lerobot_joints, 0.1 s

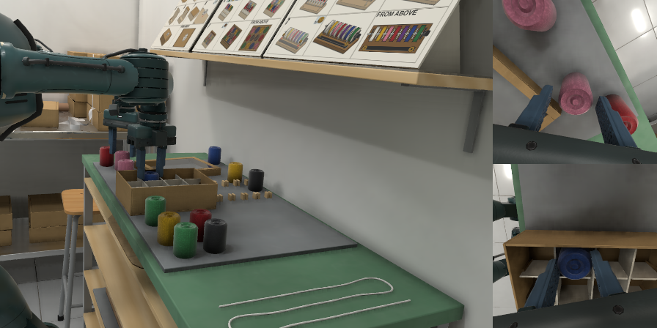R joints 90 -15 -98 69 -87 82 -30, 394 167 71, -1 1 -100, 91 41 0, 41. L joints 82 91 -91 116 -94 82 -100, 338 428 68, -1 0 -100, -82 58 1, 57. Torso joints 387. Base. Camera 274 -961 369, 30 93 -22, 95 -29 9
{"right_j1.pos": 89.7, "right_j2.pos": -15.3, "right_j3.pos": -98.1, "right_j4.pos": 68.9, "right_j5.pos": -87.1, "right_j6.pos": 82.0, "right_j7.pos": -30.4, "right_grip.pos": 37, "left_j1.pos": 82.2, "left_j2.pos": 91.0, "left_j3.pos": -91.2, "left_j4.pos": 116.5, "left_j5.pos": -93.5, "left_j6.pos": 82.3, "left_j7.pos": -99.5, "left_grip.pos": 52, "t1.pos": 386.9, "forward.pos": 0.0, "left.pos": 0.0, "turn_left.pos": 0.0}

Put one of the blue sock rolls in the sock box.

{"right_j1.pos": 89.6, "right_j2.pos": -15.2, "right_j3.pos": -98.1, "right_j4.pos": 68.8, "right_j5.pos": -87.1, "right_j6.pos": 82.0, "right_j7.pos": -30.6, "right_grip.pos": 50, "left_j1.pos": 82.2, "left_j2.pos": 90.7, "left_j3.pos": -91.2, "left_j4.pos": 116.3, "left_j5.pos": -93.5, "left_j6.pos": 82.8, "left_j7.pos": -99.3, "left_grip.pos": 31, "t1.pos": 386.8, "forward.pos": -0.1, "left.pos": 0.3, "turn_left.pos": 0.0}
